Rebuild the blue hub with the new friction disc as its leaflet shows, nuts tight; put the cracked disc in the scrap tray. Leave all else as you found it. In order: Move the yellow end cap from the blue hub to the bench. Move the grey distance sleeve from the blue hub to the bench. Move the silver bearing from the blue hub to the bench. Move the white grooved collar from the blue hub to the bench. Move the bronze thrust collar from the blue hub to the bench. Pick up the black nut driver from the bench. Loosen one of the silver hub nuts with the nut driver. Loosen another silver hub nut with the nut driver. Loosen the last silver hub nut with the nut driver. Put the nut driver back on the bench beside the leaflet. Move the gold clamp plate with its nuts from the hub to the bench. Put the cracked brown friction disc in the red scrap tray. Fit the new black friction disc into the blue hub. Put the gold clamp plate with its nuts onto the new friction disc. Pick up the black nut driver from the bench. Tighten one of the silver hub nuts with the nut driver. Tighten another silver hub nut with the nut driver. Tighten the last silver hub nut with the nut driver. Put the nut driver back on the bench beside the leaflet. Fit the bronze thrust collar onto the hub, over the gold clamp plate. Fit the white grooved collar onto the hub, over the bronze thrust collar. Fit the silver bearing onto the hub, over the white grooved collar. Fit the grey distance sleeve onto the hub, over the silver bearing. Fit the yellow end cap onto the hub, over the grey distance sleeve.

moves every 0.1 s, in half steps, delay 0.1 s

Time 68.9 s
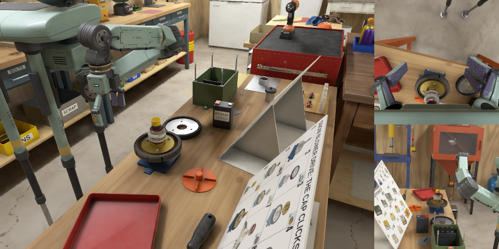C531 R435607436500600500522500598120e481569510

hold
R500494500
R500480500e500482500
R500464500e500464500
R500454500e500454500
R500456500e500456500
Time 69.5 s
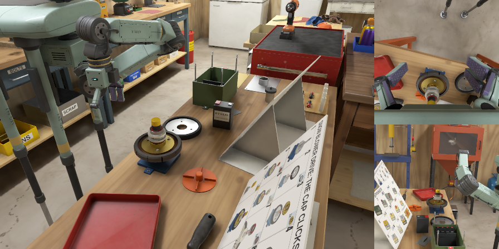C531 R435601436500600500522500598120e481565510

R500460500e500458500
R500474500e501470501
hold
hold
hold
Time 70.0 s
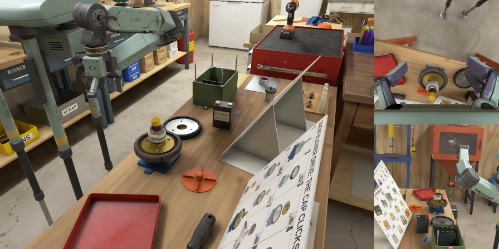C531 R435594436500600500522500598120e481556510

hold
hold
R500500500 B500499500
B499494500
B497486500
B495477500
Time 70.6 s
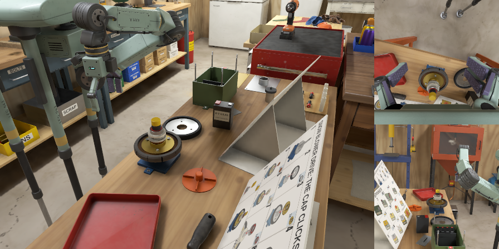C531 R434594435500600500522500598120e481556509

B494470500
B493465500
B493464500
B493464500
B493465500
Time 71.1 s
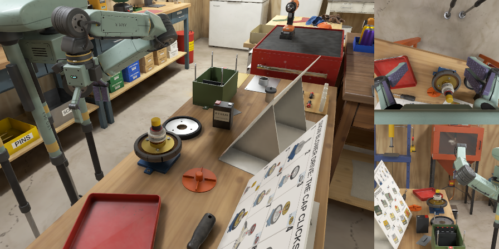C531 R427594418500600500522500598120e474557494

B494468499
B495474499
B496481500
B498490500
hold
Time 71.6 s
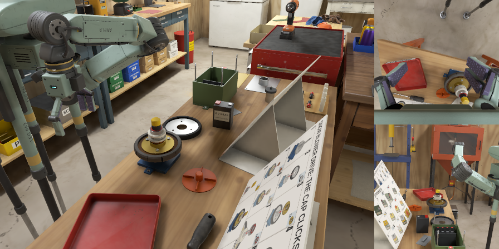C531 R421594404500600500522500598120e468556479

hold
hold
hold
hold
R522500509500488500460
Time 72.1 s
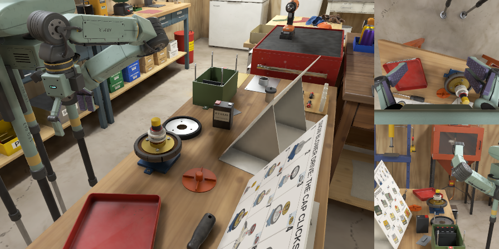C531 R421594404500600500522500598120e468556478

R546498518500474500460
R571498523500458500460
R585498528500444500460
R592498532500432500460
R594496534500424500460
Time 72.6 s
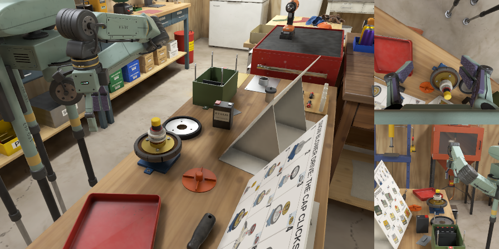C531 R437594410500600500485500599097e467558490

R595496535501420499460
R597498533501418499460
R598502535501422499465e489506539
R592508532501432499500e499518528
R575524525500446500500
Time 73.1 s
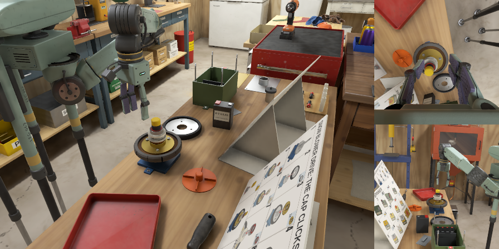C531 R463594419499600500423500564052e462556506

R549538517500464497500
R523540507500482497500
R506534500
R499520499
R500506500
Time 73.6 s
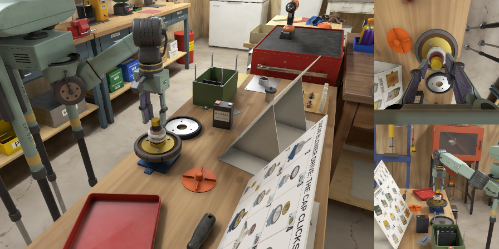C531 R473603422500600500410500544039e462560510

hold
hold
R499500499500500500461
hold
hold
hold
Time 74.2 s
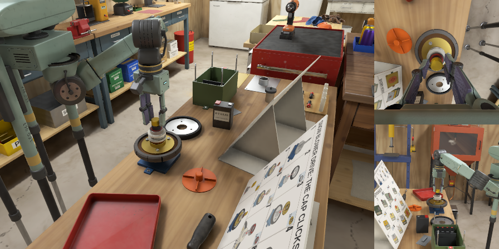C531 R472603422500600500410500544032e462560510

hold
hold
hold
hold
R499498501
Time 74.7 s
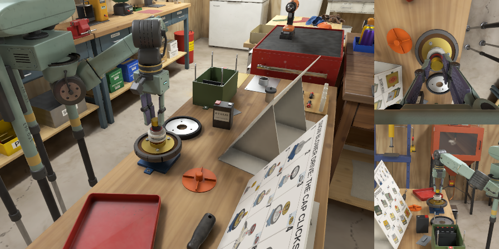C531 R473603422500600500410500544026e462560510

R499488501
R500474500
R504456493
R510456480
R524482452
R539510424
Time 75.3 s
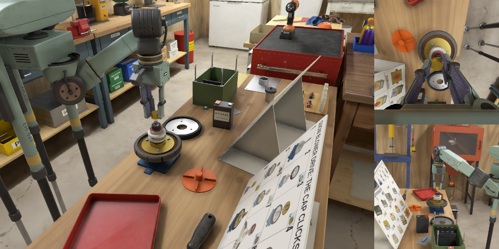C531 R473595421500600500410500544026e462557507

R544528413
R545536411
R544538413
R542540414
R544544413499502499500
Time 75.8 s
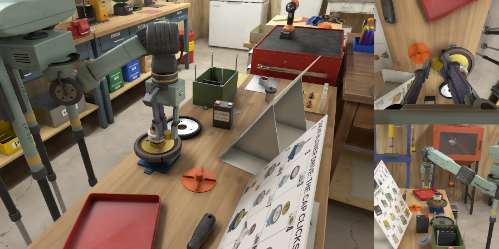C531 R484601399499600501410499544026e469559485

R543548417
R535564432
R526580448
R517592469
R508596488
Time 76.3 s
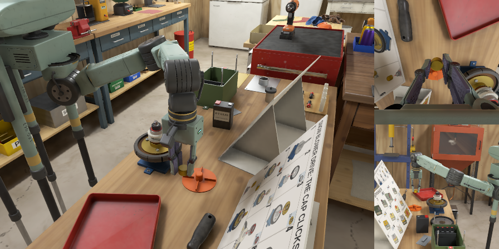C531 R494617379499600500411499545026e472569465

R501582499
R500564500
R499546499
R499528499
R500514500
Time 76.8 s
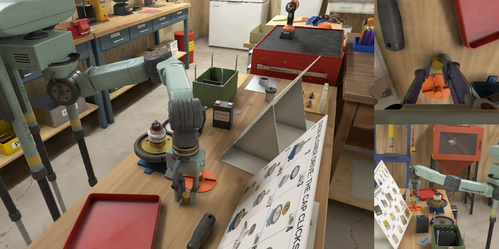C531 R495637377500600500411500545026e475578466

hold
hold
R500504503501500501513
hold
R500502500
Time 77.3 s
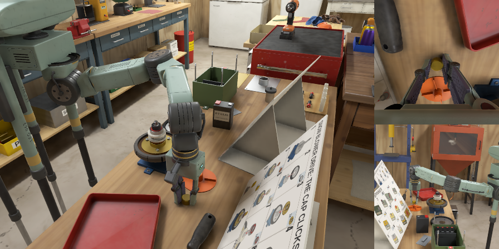C531 R495638377500600500411500545027e475578466

hold
hold
hold
R500488500
R500464500
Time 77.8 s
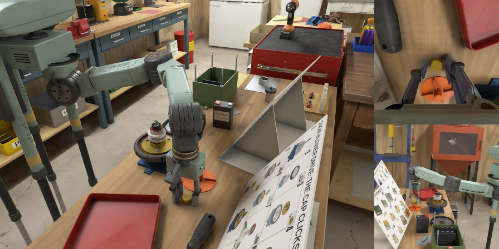C531 R495638377499600500411499545040e475579465

R500438500
R499418501
R492408515
R483410533
R474418555
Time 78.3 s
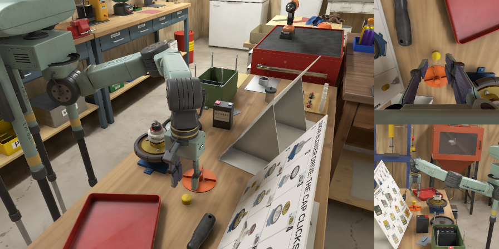C531 R494621379500600500411500545040e473571466

R465436574
R459450584
R455456589
R455456591
R455456591
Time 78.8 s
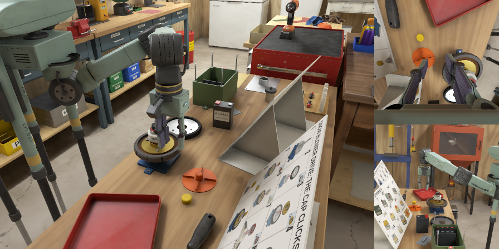C531 R485604398500600500411500545040e469561485

R455464589
R455474591
R464500573
R481538539
R494556513
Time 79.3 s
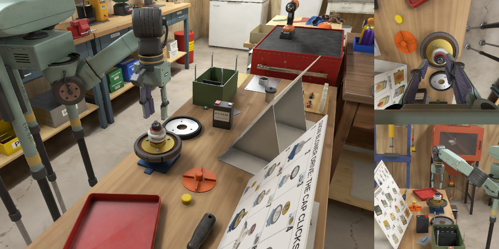C531 R473596421501600500411501545040e462558508

R500552503
R500532500
R500514500500500500500
hold
R500500500
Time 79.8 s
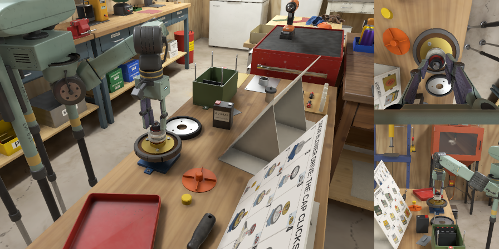C531 R472607423500600500411500545040e463562511

hold
R500500500500500500461
hold
hold
hold
hold
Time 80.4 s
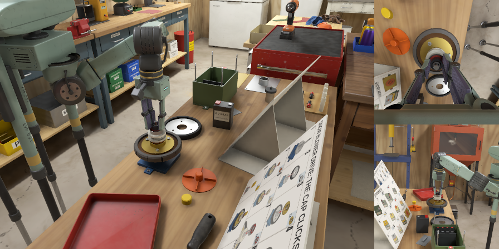C531 R473607423500600500411500545026e463562511

hold
hold
hold
R500492500
R500480500
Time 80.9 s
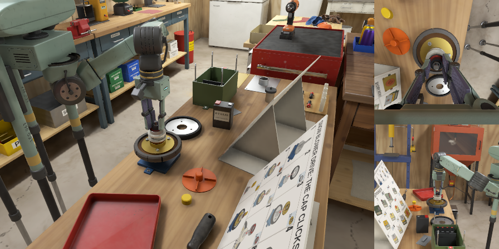C531 R473607423500600500411500545026e463562511

R500462500
R500446500
R518452498
R552472496
R579506493
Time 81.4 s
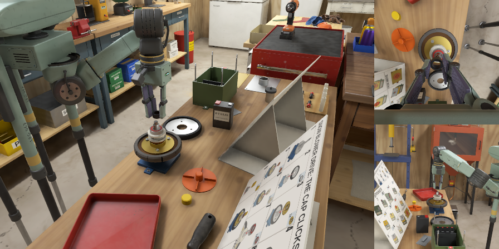C531 R475596422500600500411500545026e462558509

R592530491
R596546490
R596554490
R583566492
R563582495
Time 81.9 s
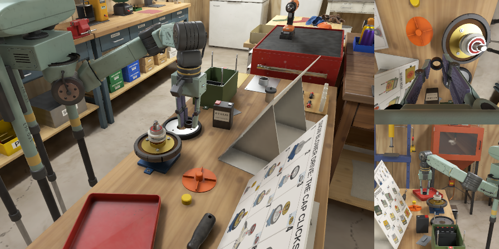C531 R500606420499600500411499545026e467565502

R541596497
R518602498
R504598498
R500580500
R500558500
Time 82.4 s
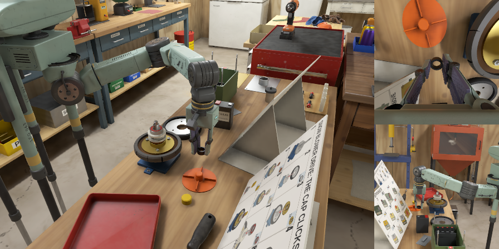C531 R507629419499600501411499545026e472577502

R500540500
R500522500
R500508500
hold
hold
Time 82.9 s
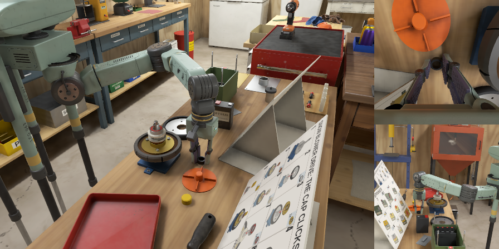C531 R507638419500600500411500545026e473582502

R500500500500498500526
hold
hold
hold
hold
hold
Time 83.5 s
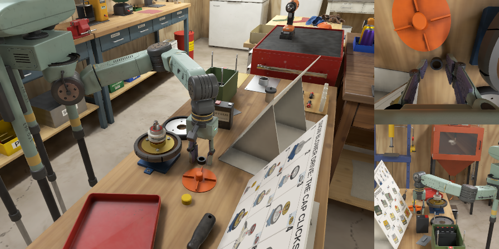C531 R507638419500600500410500544047e473582502

hold
hold
R500486500
R500462500
R500434500
R500412500
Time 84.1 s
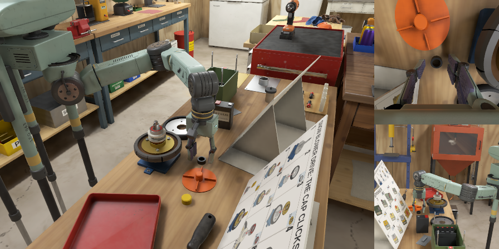C531 R507635419500600500410500544052e472580502

R492400500
R476398503
R452404505
R428422508
R408436509
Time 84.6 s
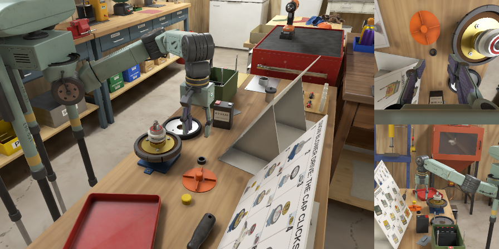C531 R502609420500600500410500544052e469567502

R400446509
R401464511
R408486509
R430518506
R468552503
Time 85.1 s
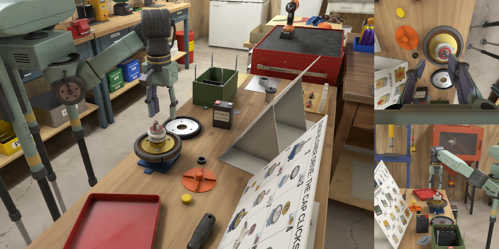C531 R477597422501600500410501544052e462559509

R494564500
R501554499499500501500
R500536500
hold
R500504500
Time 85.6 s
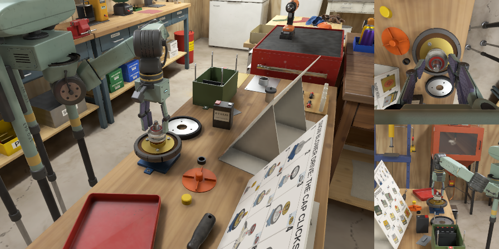C531 R473609423500600500410500544052e463564511

hold
hold
R500500500500500500460
R500500500500500500460
R500500500500500500460
R500500500500500500460
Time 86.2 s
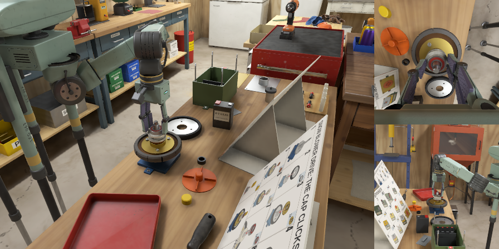C531 R472610423500600500410500544044e463564511

R500500500500500500460
hold
hold
hold
R500492500
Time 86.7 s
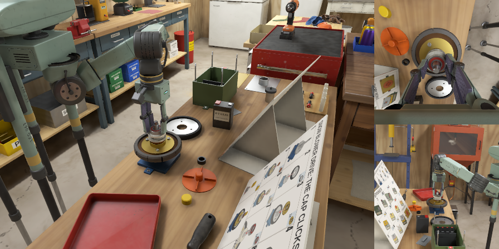C531 R473610423500600500410500544039e463564512

R500478500e494484497
R500460500
R500440500
R512436508
R535450521
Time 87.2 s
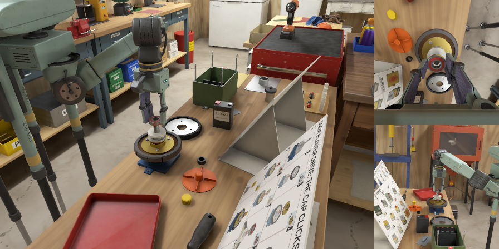C531 R473600423500600500410500544039e462560511

R560480535
R580512546
R590532552
R592538553
R593542555
